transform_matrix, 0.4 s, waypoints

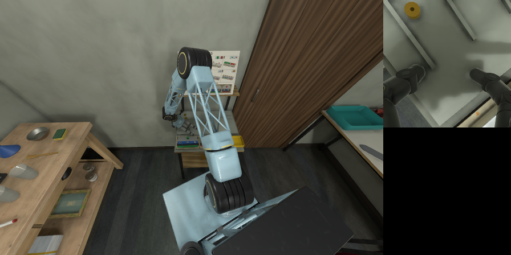R 706 -82 36, 10 -45 -89, -88 -45 13, 71, tips 0 -47 175, 30 125 157, 0 47 178, -30 125 157. Camera 9 171 935, 57 -27 -78, -43 -90 0
matrix: 0.461 -0.882 0.102 0.706 -0.771 -0.455 -0.445 -0.082 0.439 0.126 -0.890 0.036; gripper: 0.071; thumb: 0.000 -0.047 0.175; index: 0.030 0.125 0.157; middle: 0.000 0.047 0.178; ring: -0.030 0.125 0.157

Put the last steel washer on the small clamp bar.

matrix: 0.718 -0.691 0.080 0.712 -0.616 -0.685 -0.388 -0.075 0.323 0.230 -0.918 0.053; gripper: 0.053; thumb: 0.000 -0.038 0.160; middle: 0.000 0.036 0.162; ring: -0.030 0.124 0.157
